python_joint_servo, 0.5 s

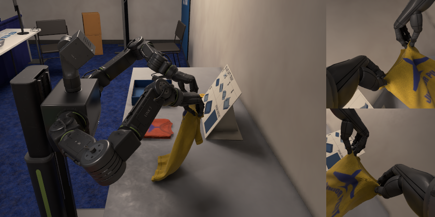R joints 110 58 -80 118 72 -60 43, 532 -145 315, 38 17 -91, 82 39 41, 1, tips 13 33 104, 18 48 106, 4 46 105, -11 40 102, -23 41 92. L joints 124 32 -97 111 65 -58 69, 534 -10 316, 38 -18 -91, -82 38 -42, 0, tips 12 -30 104, 19 -43 106, 4 -43 106, -11 -38 102, -23 -40 92. Torso joints 610. Base. Camera 384 -1058 808, 3 89 -46, 100 -3 1
right.servo_j([1.915, 1.018, -1.403, 2.056, 1.260, -1.045, 0.759])
right.gripper.move(0.001)
right.move_thumb(0.013, 0.033, 0.104)
right.move_index(0.018, 0.048, 0.106)
right.move_middle(0.004, 0.046, 0.105)
right.move_ring(-0.011, 0.040, 0.102)
right.move_little(-0.023, 0.041, 0.092)
left.servo_j([2.157, 0.560, -1.690, 1.937, 1.132, -1.007, 1.211])
left.gripper.move(0.000)
left.move_thumb(0.012, -0.030, 0.104)
left.move_index(0.019, -0.043, 0.106)
left.move_middle(0.004, -0.043, 0.106)
left.move_ring(-0.011, -0.038, 0.102)
left.move_little(-0.023, -0.040, 0.092)
torso.move(0.610)
base.move(0.000, 0.000, 0.000)

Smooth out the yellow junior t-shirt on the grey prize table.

right.servo_j([1.995, 1.013, -1.337, 2.026, 1.300, -1.057, 0.756])
right.gripper.move(0.000)
right.move_thumb(0.018, 0.069, 0.081)
right.move_index(0.016, 0.025, 0.095)
right.move_middle(0.004, 0.035, 0.099)
right.move_ring(-0.011, 0.039, 0.102)
left.servo_j([2.251, 0.575, -1.646, 1.922, 1.157, -1.008, 1.206])
left.move_thumb(0.018, -0.068, 0.082)
left.move_index(0.014, -0.018, 0.092)
left.move_middle(0.004, -0.029, 0.099)
